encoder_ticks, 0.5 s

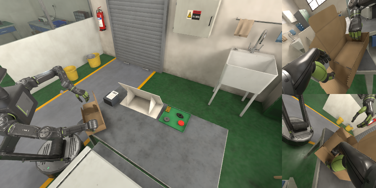R joints 78 24 -62 28 98 -103 -108, 576 -262 839, 2 -2 -100, -39 92 -2, 3, tips 14 38 124, 16 57 124, 5 55 125, -12 51 121, -28 54 110. L joints 87 41 -88 112 52 -52 63, 519 33 931, 14 -26 -96, -89 40 -23, 41, tips 15 -19 124, 21 -75 126, 4 -75 126, -13 -75 121, -27 -77 109. Torso joints 338. Base. Camera 838 -956 1825, 18 70 -69, 96 -27 -3
2935,2323,1348,2366,3162,877,814,3,14,38,124,16,57,124,5,55,125,-12,51,121,-28,54,110,3042,2511,1051,3328,2637,1453,2759,41,15,-19,124,21,-75,126,4,-75,126,-13,-75,121,-27,-77,109,338,0,0,2048

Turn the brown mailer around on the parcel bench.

2924,2316,1347,2345,3156,889,798,0,13,67,110,20,37,116,4,45,120,-12,47,119,-28,54,110,2950,2576,994,3155,2698,1741,2540,42,15,-19,124,21,-75,126,4,-75,125,-13,-75,121,-28,-77,109,338,0,0,2048
